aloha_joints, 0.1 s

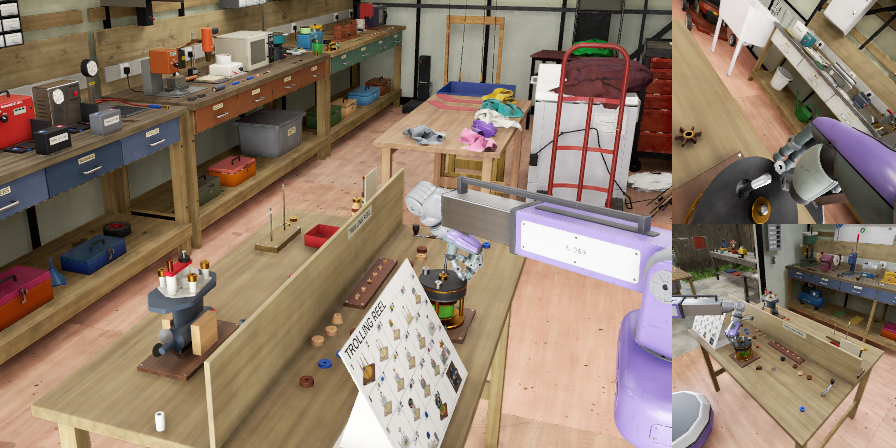R joints 33 85 186 -31 -106 122, 509 -420 143, 0 0 -100, -93 -38 0, 4, tips 4 41 119, 25 61 123, 6 59 123, -8 28 65, -17 31 57. Torso joints 701. Base. Camera 216 1226 907, 33 -87 -36, -93 -36 0
[0.579, 1.485, 0.186, -0.540, -1.844, 2.123, 0.04, 0.004, 0.041, 0.119, 0.025, 0.061, 0.123, 0.006, 0.059, 0.123, -0.008, 0.028, 0.065, -0.017, 0.031, 0.057, 0.701, 0.000, 0.000, 0.000]

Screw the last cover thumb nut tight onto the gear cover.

[0.560, 1.477, 0.140, -0.633, -1.601, 1.771, 0.06, 0.005, 0.040, 0.118, 0.024, 0.062, 0.123, 0.006, 0.060, 0.122, -0.008, 0.030, 0.064, -0.016, 0.031, 0.058, 0.701, 0.000, 0.000, 0.000]
